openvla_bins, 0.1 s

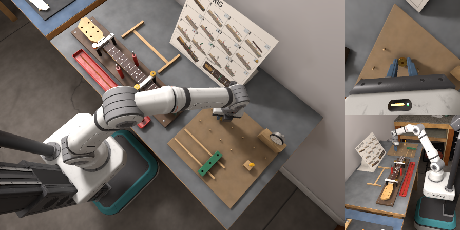R 217 9 903, 2 31 95, 99 10 -5, 25. Camera 891, -2 -31 -95

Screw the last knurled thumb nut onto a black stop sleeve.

125 122 117 128 127 125 0
